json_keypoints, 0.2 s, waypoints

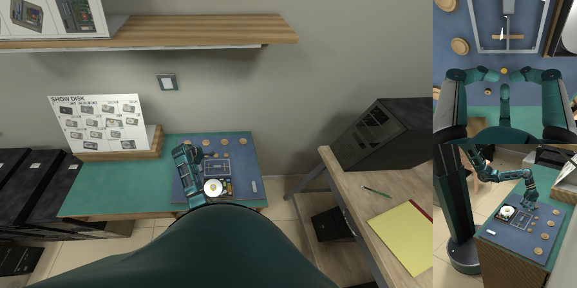R 494 168 904, 0 0 -100, -93 35 0, 19, tips 0 -20 136, 15 9 136, -15 9 136. Base. Head 7 54. Camera 103 9 1673, 58 7 -81, 12 -99 0
{"arm": {"points": [493.7, 167.9, 1023.5, 512.2, 161.3, 903.5, 475.5, 175.2, 903.5], "thumb": [0.0, -19.6, 136.4], "index": [14.8, 8.5, 136.0], "middle": [-14.8, 8.5, 136.0]}, "base": [0.0, 0.0, 0.000], "head": [0.122, 0.943]}

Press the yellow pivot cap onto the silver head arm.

{"arm": {"points": [494.0, 166.3, 1016.9, 512.5, 159.7, 896.9, 475.8, 173.7, 896.9], "thumb": [0.0, -18.7, 136.8], "index": [15.7, 9.5, 136.0], "middle": [-15.7, 9.5, 135.9]}, "base": [-0.1, 0.0, -0.001]}
